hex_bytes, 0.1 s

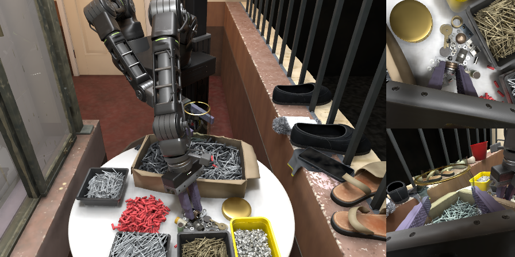R 26 529 799, 73 12 -68, -68 0 -73, 89. L 5 662 569, 23 95 -19, -63 0 -78, 25. Camera 1397, 0 56 83, 100 -1 0

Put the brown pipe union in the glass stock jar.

8008008008008008004848277E773E7F77F783ACBD
